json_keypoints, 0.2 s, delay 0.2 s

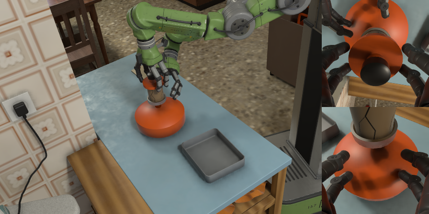R 620 17 100, 45 71 -54, 84 -54 -1, 75, tips 18 -45 147, 18 45 147, -18 45 147, -18 -45 146. L 651 67 203, 1 0 -100, -48 88 -1, 76, tips 19 46 147, 18 -46 147, -18 -46 147, -18 46 147. Base. Camera 762 1087 900, -9 -78 -62, -96 23 -14
{"right": {"points": [566.1, -67.6, 165.7, 580.1, 43.0, 100.8, 659.9, -8.2, 100.0], "thumb": [18.4, -45.3, 146.7], "index": [18.4, 45.5, 146.7], "middle": [-18.4, 45.2, 146.6], "ring": [-18.4, -45.5, 146.4]}, "left": {"points": [650.6, 67.2, 322.6, 628.0, 108.8, 202.4, 674.4, 24.7, 202.9], "thumb": [18.8, 46.3, 146.6], "index": [18.4, -45.8, 146.9], "middle": [-18.4, -46.1, 146.7], "ring": [-18.4, 45.8, 146.9]}, "base": [0.0, 0.0, 0.000]}

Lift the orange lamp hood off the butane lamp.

{"right": {"points": [565.4, -65.6, 162.3, 580.2, 44.8, 97.0, 660.2, -7.1, 97.0], "thumb": [18.4, -46.2, 147.0], "index": [18.4, 46.0, 147.0], "middle": [-18.4, 45.1, 146.7], "ring": [-18.4, -43.1, 147.5]}, "left": {"points": [651.5, 67.1, 322.4, 671.9, 110.6, 202.3, 631.5, 23.0, 202.5], "thumb": [18.8, 46.6, 146.6], "index": [18.4, -46.1, 146.9], "middle": [-18.4, -46.6, 146.7], "ring": [-18.4, 45.3, 146.9]}, "base": [0.1, 0.1, 0.000]}
